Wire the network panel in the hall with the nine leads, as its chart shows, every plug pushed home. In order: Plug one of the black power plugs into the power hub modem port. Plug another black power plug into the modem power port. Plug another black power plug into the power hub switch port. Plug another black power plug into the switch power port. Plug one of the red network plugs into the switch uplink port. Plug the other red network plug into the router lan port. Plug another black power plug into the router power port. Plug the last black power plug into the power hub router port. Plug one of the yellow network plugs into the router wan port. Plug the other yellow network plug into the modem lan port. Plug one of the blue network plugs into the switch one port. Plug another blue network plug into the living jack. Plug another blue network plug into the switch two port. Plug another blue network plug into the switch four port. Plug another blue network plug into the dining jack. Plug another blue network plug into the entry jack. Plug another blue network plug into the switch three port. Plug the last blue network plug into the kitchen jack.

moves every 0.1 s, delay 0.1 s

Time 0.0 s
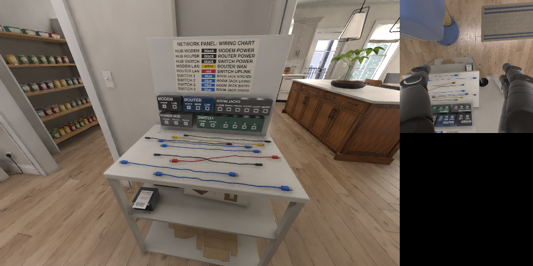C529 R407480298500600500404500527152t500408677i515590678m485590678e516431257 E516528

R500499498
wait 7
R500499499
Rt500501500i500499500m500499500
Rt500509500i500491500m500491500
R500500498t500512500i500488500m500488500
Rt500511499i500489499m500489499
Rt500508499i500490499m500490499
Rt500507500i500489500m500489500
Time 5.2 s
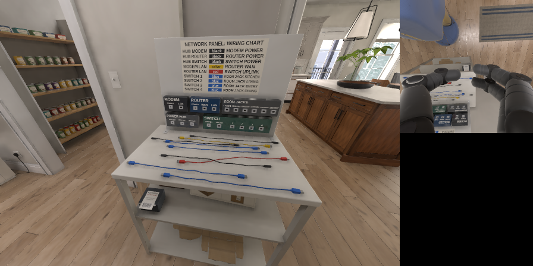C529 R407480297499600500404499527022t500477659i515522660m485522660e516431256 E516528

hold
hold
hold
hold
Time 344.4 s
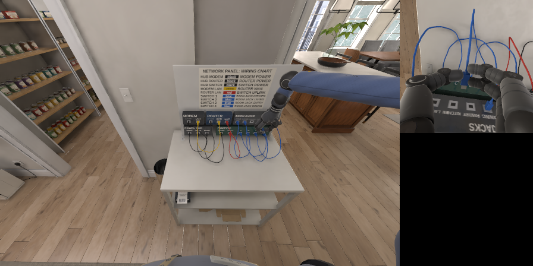C542 R607651426496600509401497488007t500483659i515511660m485514660e661542325 E500542

R504507529501503500500e483503519
R500506520501502499500e486501515
R499502510e492504509
hold
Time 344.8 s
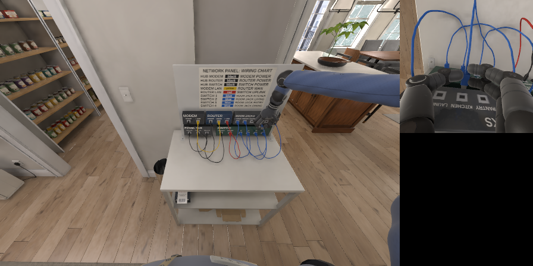C542 R609654435496600509400497491007t500483659i515511660m485514660e656542331 E500542

hold
hold
hold
hold
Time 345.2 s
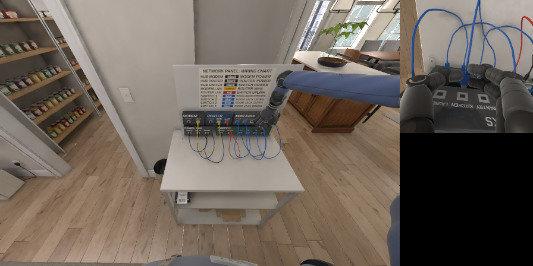C542 R609654435496599509400497491007t500483659i515511660m485514660e656542331 E500542

hold
hold
R499498499
hold
hold
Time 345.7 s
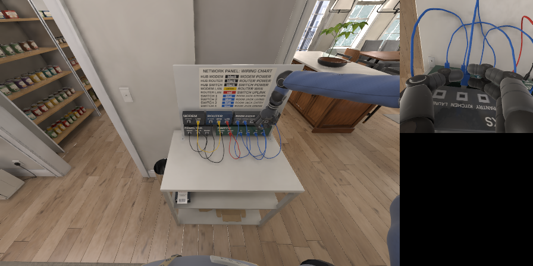C542 R609654435496599509400497491007t500483659i515511660m485514660e656542331 E500542

R498498504
R498498511499499499500
R497498513
R497498512
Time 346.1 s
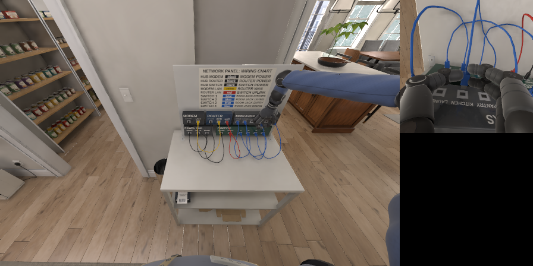C542 R609654439497600509401498490007t500483659i515511660m485514660e652542335 E500542

R499498509
R499498507500499500500
R500498504
R499498502
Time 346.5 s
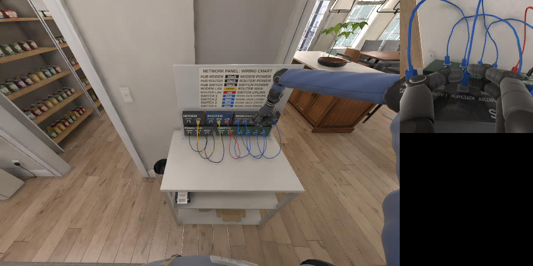C542 R609654443497600508401497490007t500483659i515511660m485514660e650543337 E500542

hold
hold
hold
R498498502
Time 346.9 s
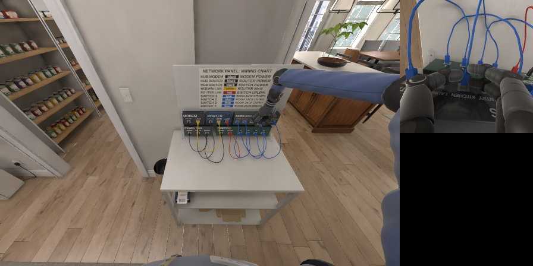C542 R609654443497600508401497489007t500483659i515510660m485514660e650543337 E500542

R498498504
R498498505
R498497507
R498498508
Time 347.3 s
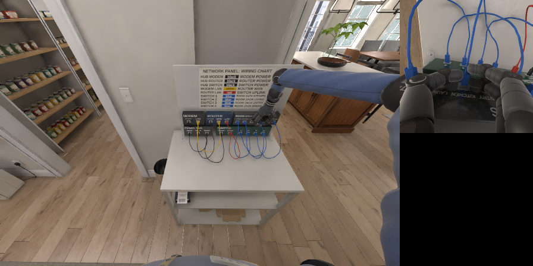C542 R609654444497600508401497490007t500483659i515511660m485514660e649543339 E500542

R498498508
R498498508
R498498508
R498498508
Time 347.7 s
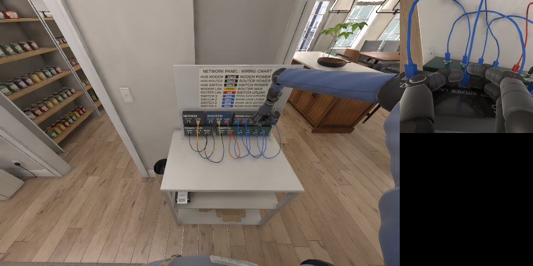C542 R609654446497600508401498490007t500483659i515511659m485514660e647543340 E500542

hold
hold
R499499502
R499498498
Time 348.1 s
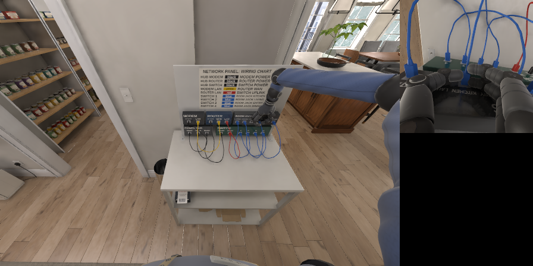C542 R609654447497600508401498490007t500483659i515511659m485514660e648543341 E500542

R499498497t500510494i500494497m500492496
Rt500502498i500503500m500500499
Rt500497500i500508501m500505500
R498498499t500497500i500509501m500505500
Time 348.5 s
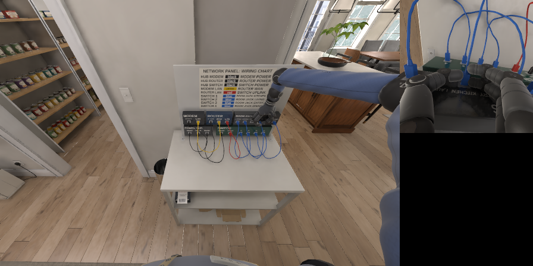C542 R609654445497600508401498490008t500482659i515511659m485514660e649543338 E500542

Rt500497500i500508501m500505500
Ri500503500m500502500
hold
R499497498i500499500
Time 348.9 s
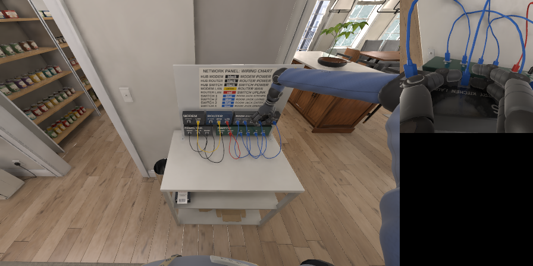C542 R609654445497600508401497489018t500479658i515520660m485520660e649543338 E500542

R499492495
R499486491e503495497
R499484483t500501500e508488491
R499485474500501500500e511482487
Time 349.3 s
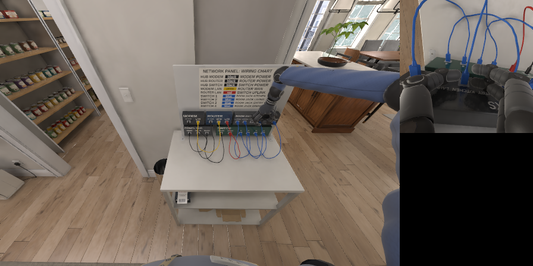C542 R609650441497600508401498489018t500479658i515520660m485520660e651540335 E500542

R499485464500502500500e517486481
R498484457499502500500e521490476
R498486453499503499500
R498486453498503499500t500495500i500504500m500504500e520493475
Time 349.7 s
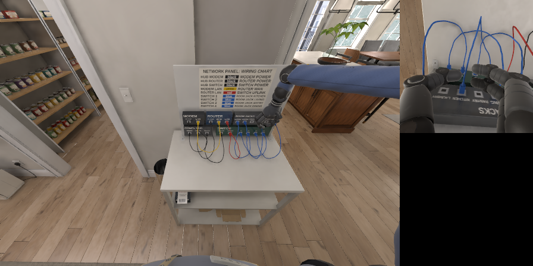C542 R609645427498600509400498492018t500479658i515519660m485520660e658534327 E500542

R499487452498503500500t500486501i500513500m500512500e520491473
R498487452498503500500t500483505i500518506m500518506
R498487451498503500500t500487505i500515506
R498486452498503499500e518499473
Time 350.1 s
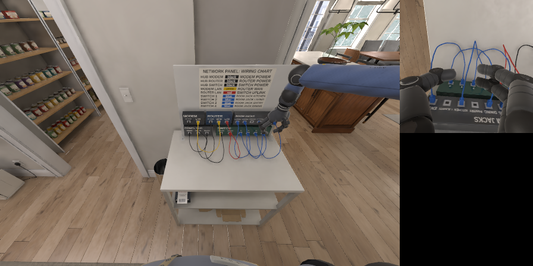C542 R608639404499600508400499497049t500463662i515536665m485535665e670531311 E500542

R498487455498503499500e513490476
R498487460498502500500e511487477
R498489469498502500500
R499491477
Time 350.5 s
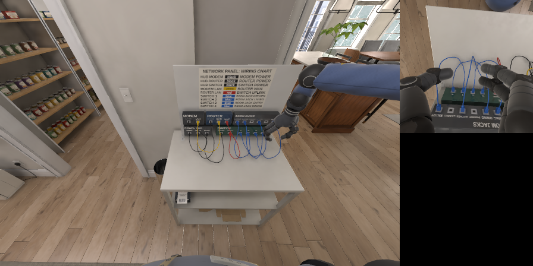C542 R608635387500600507400500501054t500461664i515538666m485538666e676527301 E500542

R499495488
hold
hold
hold
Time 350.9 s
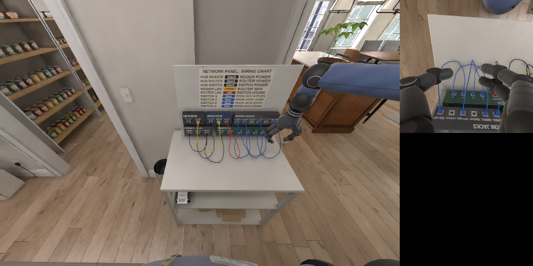C542 R608634384500600506400500502054t500461664i515538666m485538666e676527299 E500542

hold
hold
R499497498
R499497498
hold
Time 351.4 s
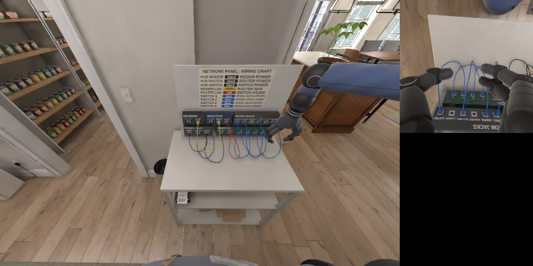C542 R608634384500600506400500501054t500461664i515538666m485538666e677527299 E500542

hold
hold
hold
hold
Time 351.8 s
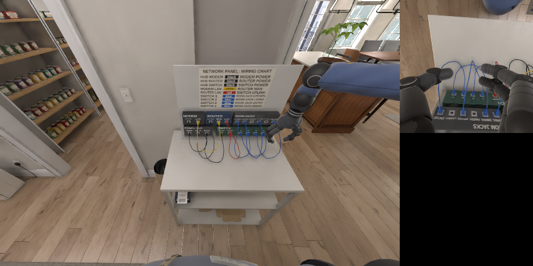C542 R608633384500600506400500501054t500461664i515538666m485538666e677527299 E500542

hold
hold
hold
hold
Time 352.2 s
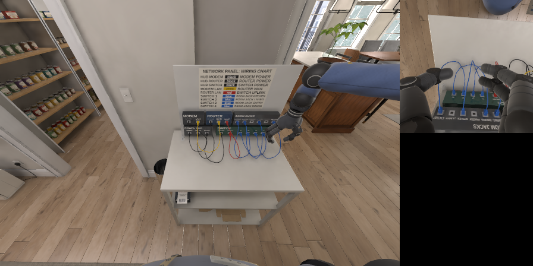C542 R608634384500600506400500501054t500461664i515538666m485538666e677527299 E500542

done
